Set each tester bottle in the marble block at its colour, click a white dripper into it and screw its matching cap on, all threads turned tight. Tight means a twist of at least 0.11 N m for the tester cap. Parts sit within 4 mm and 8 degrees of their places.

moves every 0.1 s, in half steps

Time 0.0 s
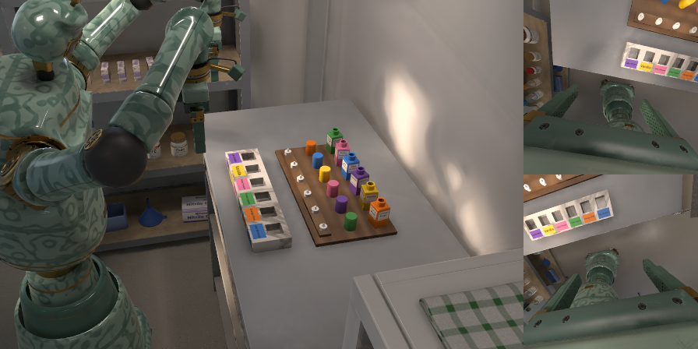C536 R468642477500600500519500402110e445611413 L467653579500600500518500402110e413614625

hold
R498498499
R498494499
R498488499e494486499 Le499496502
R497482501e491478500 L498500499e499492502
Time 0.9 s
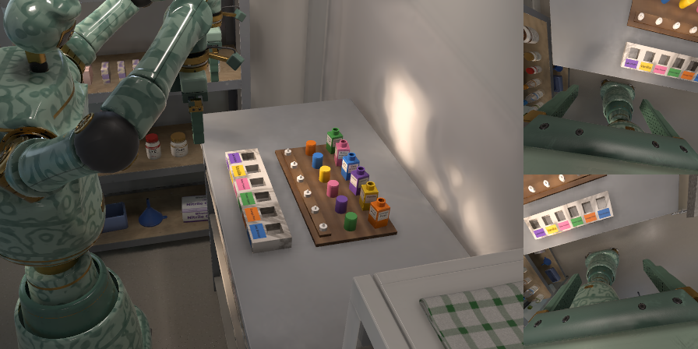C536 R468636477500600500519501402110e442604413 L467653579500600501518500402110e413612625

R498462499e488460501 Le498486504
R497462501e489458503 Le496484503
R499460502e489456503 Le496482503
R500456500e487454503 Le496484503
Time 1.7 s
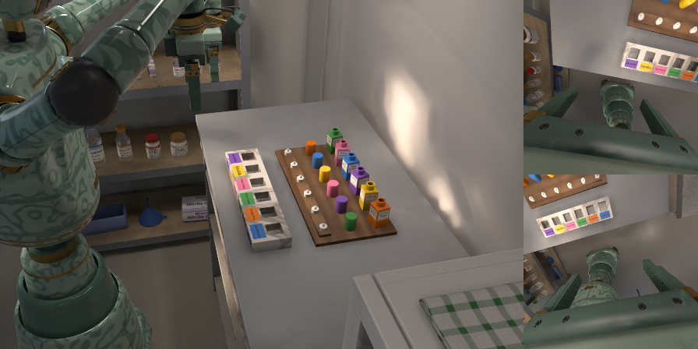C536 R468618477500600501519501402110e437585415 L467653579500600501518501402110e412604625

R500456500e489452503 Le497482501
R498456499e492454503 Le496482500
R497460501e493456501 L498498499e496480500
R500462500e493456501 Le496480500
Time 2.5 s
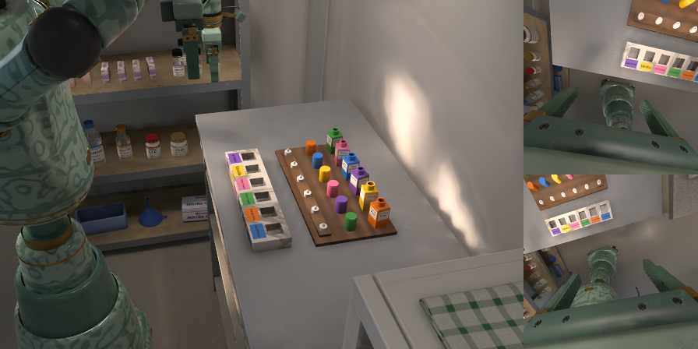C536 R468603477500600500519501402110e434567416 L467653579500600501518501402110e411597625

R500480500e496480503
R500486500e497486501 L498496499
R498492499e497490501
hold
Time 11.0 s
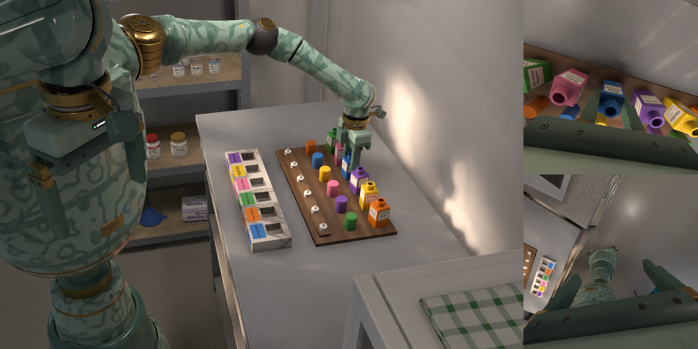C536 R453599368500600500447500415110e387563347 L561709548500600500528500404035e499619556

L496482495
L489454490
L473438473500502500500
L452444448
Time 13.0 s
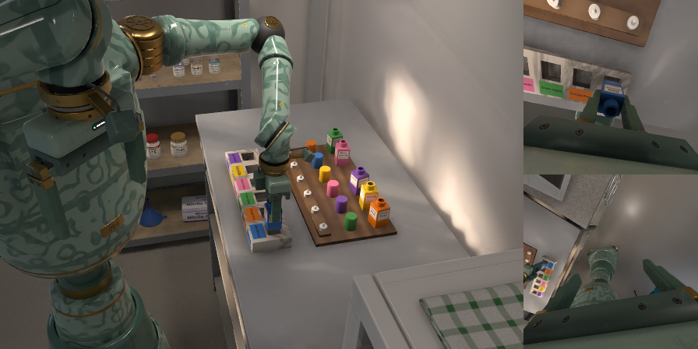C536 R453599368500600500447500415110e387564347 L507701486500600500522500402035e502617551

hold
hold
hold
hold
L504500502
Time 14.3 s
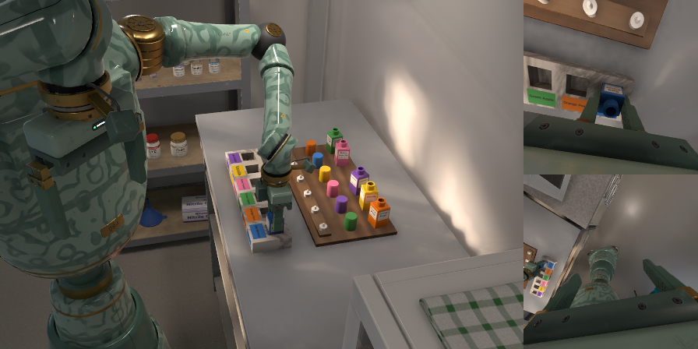C536 R453599368500600500447500415110e387564347 L509709486500600500522500402035e503620549

hold
hold
L498500499500500500510
hold
hold
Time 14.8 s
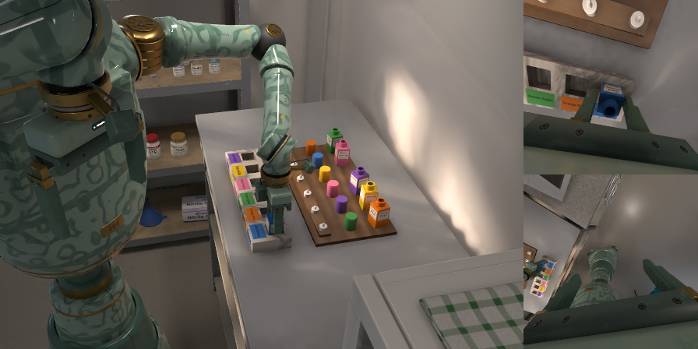C536 R453599368500600500447500415110e387564347 L508709486500600500522500402045e503620549

hold
hold
hold
L530490507500500500505
L564480511500498500500
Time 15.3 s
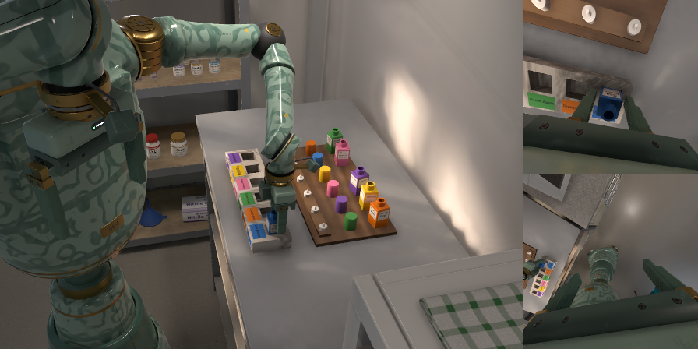C536 R453599368500600500447500415110e387564347 L513708487500600500522500402050e503620549

L588474514498494499500
L596474515498492499500
L601472518500490500500
L601474518500490500500
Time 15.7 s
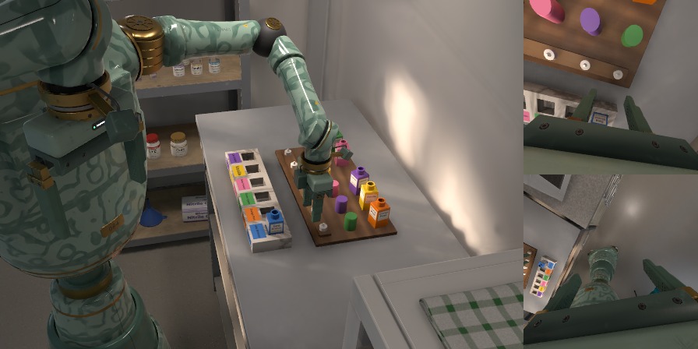C536 R453599368500600500447500415110e387564347 L533702490499600500528500404050e503617549

L600474515501492498500e511490479
L600476515501492498500e516490470
L602476516501492498500
L602480516501492498500
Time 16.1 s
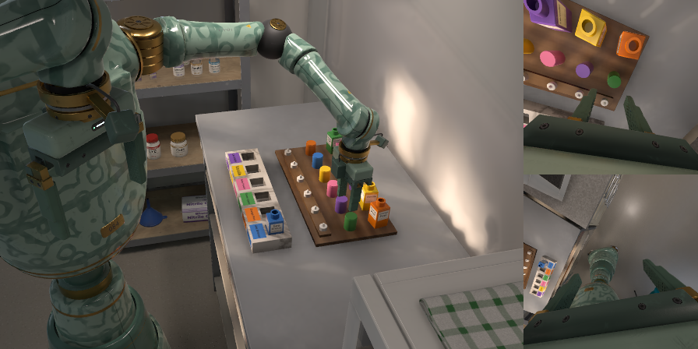C536 R453600368500600500447500415110e387564347 L554698494499600500534500406050e507616543

L597484516501494498500
L589490514501496498500
L569502511
L545512509501498498500
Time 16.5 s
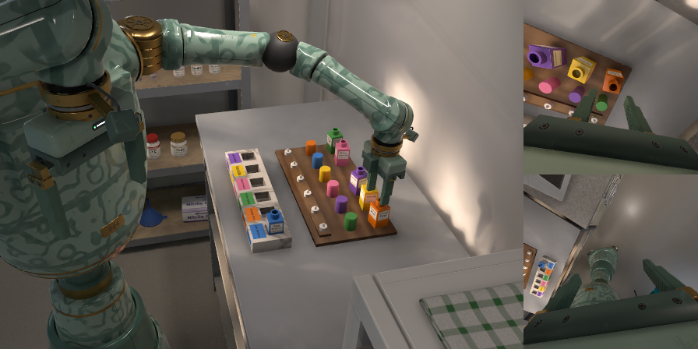C536 R453600368500600500447500415110e387564347 L571697497499600500536500407050e510619531

L522510505
hold
hold
hold
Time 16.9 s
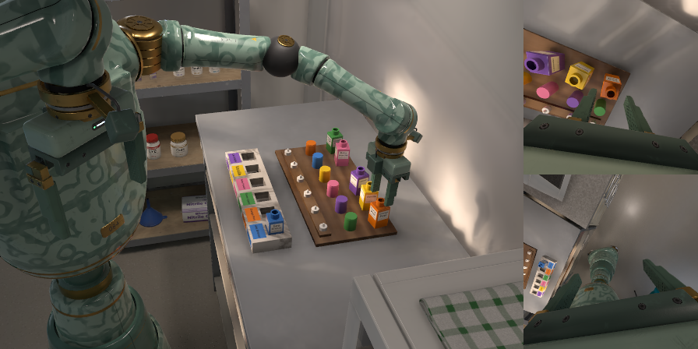C536 R453599368500600500447500415110e387564347 L572698498500600500537500407050e511620528

hold
L499524502
L501548503
L501554503
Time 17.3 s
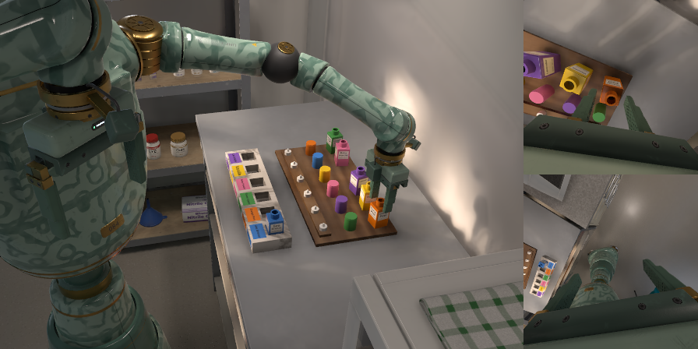C536 R453599368500600500447500415110e387564347 L573704498500600500537500407050e511623526

L500544500
L500530500
L500514500
L499504502
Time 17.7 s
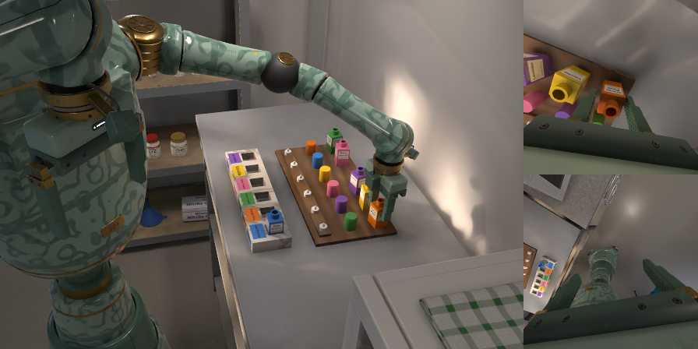C536 R453599368500600500447500415110e387564347 L573710498500600500537500407050e510628522

hold
hold
L500498500498500499479
hold
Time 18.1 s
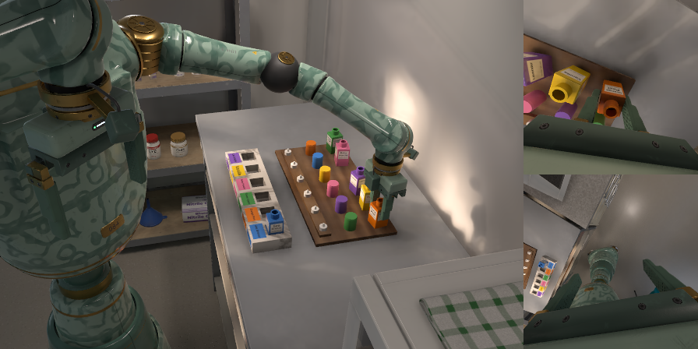C536 R453600368500600500447500415110e387564347 L573710498500600500537500407035e510628523

L500500500500500500500
hold
hold
L499500502500500500493
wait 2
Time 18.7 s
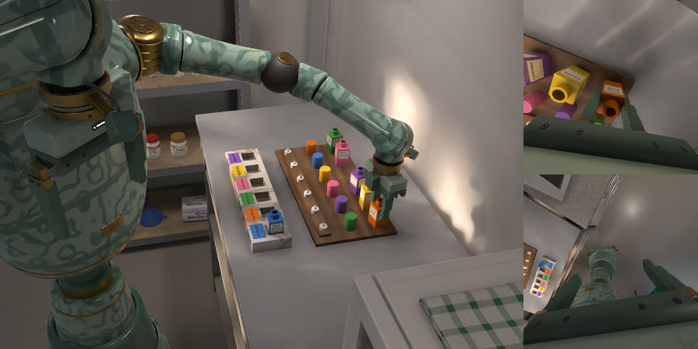C536 R453600368500600500447500415110e387564347 L573710498500600500537500407035e510628522

L491468500500502500500
L479440502
L451434504500504500500e492442581
L419446508500508500500
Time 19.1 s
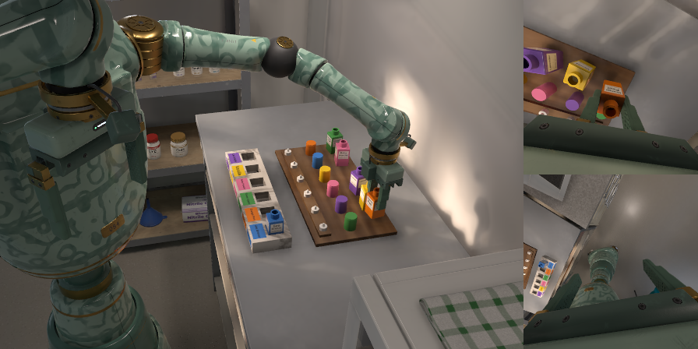C536 R453599368500600500447500415110e387564347 L568701498501600500535500406035e510620533

L400462507499508502500
L394476509498508504500
L393486508500506504500
L391490507501506503500
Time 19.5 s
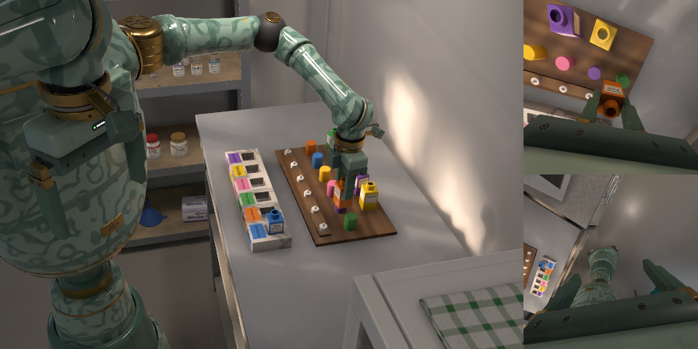C536 R453600368500600500447500415110e387563347 L547695500501600500530500405035e503614551

L391496507501508503500
L393500508499508502500
L393504508499508502500
L393508508501508503500
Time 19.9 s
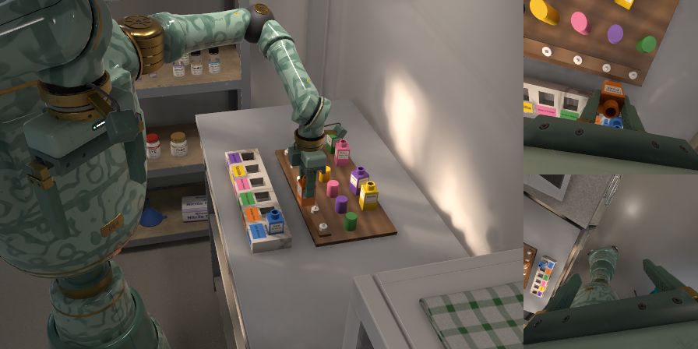C536 R453599368500600500447500415110e387563347 L525695501501600500524500403035e496613561

L400514507
L409520507500504500500
L437526504
L463528501
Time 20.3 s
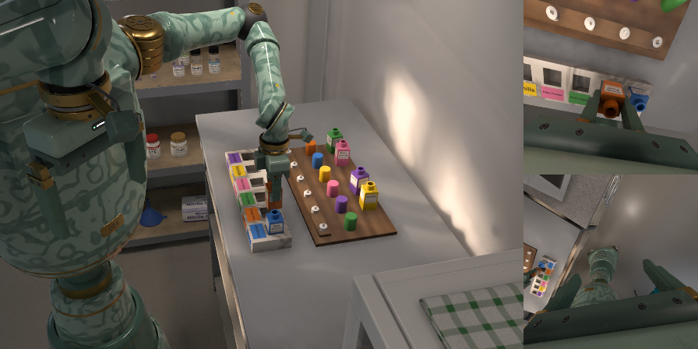C536 R453599368500600500447500415110e387563347 L507699502501600500521500402035e492614565

L484518501
hold
hold
hold
hold
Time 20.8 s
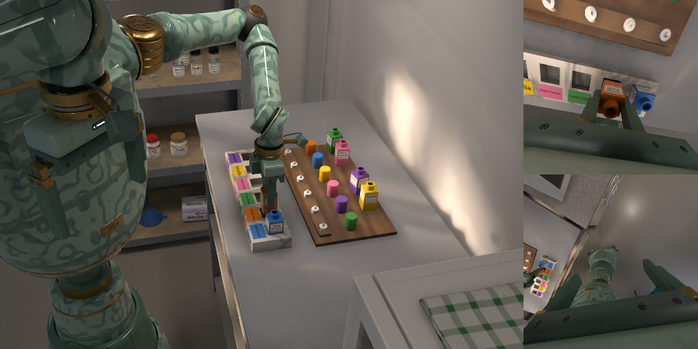C536 R453599368500600500447500415110e387563347 L505702502501600500521500402035e492615565

hold
L498506499
L497514501
L497524501
L500528500
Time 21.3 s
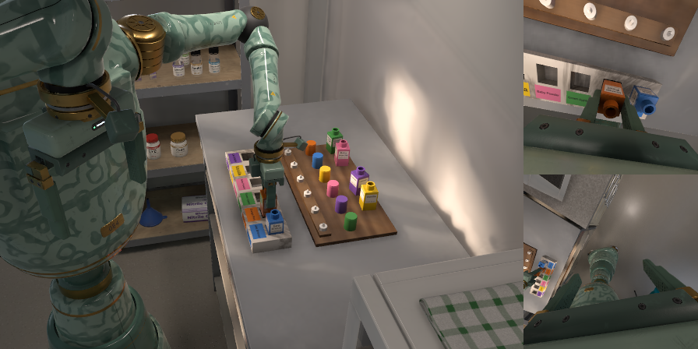C536 R453599368500600500447500415110e387563347 L505705502501600500521500402035e493616564

L500528500
L499522502
L497510501
hold
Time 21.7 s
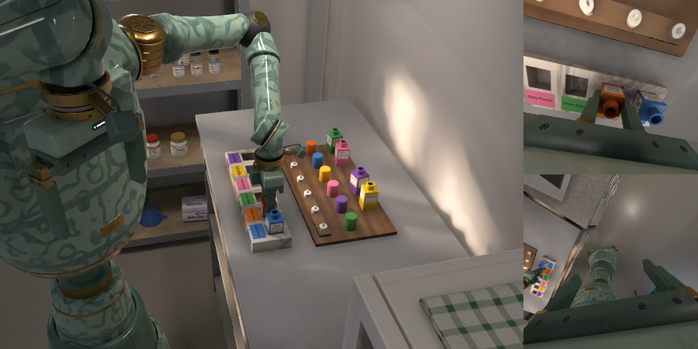C536 R453599368500600500447500415110e387563347 L505709502501600500521500402035e494618563

hold
L500500500
L500500500499500502510
hold
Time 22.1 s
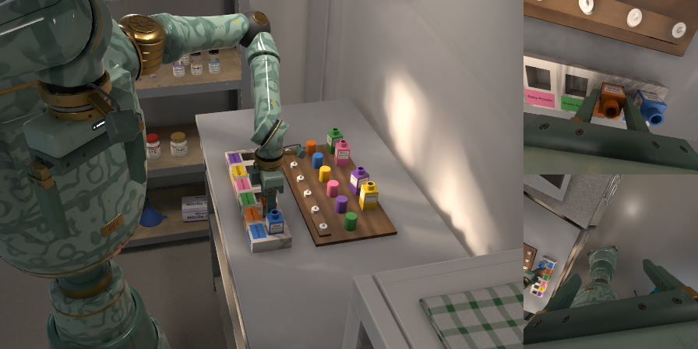C536 R453599368500600500447500415110e387563347 L505709502500600500521500402045e494618563

hold
hold
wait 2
L500462500501498498500
L503426504
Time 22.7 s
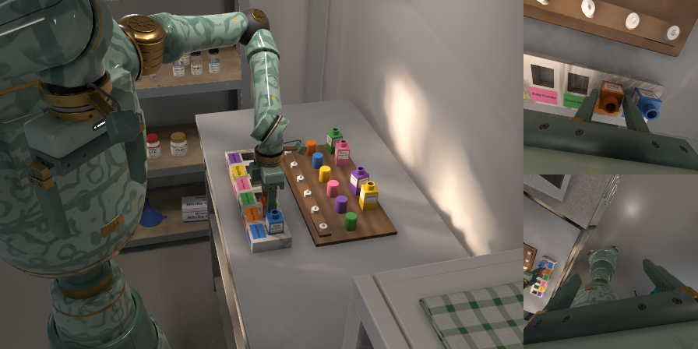C536 R453600368500600500447500415110e387563347 L505704502501600500522500402045e493617564

L514416525500498500500
L531426550500496500505
L547448571
L556468587502496501500
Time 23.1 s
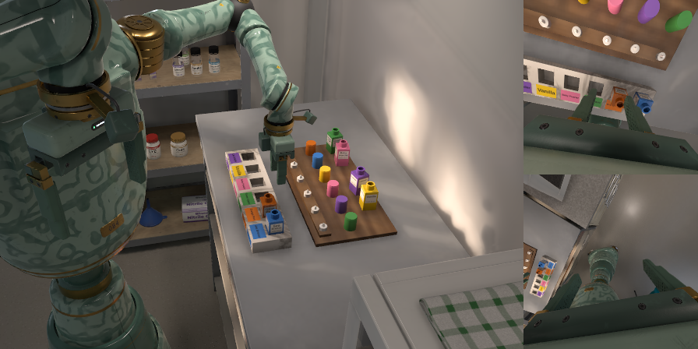C536 R453599368500600500447500415110e387563347 L512691513501600500524500403050e484611573

L562482595502496501500
L563490596500496500500
Re500500500 L562496595500496500500e469500520
L562498595500494500500
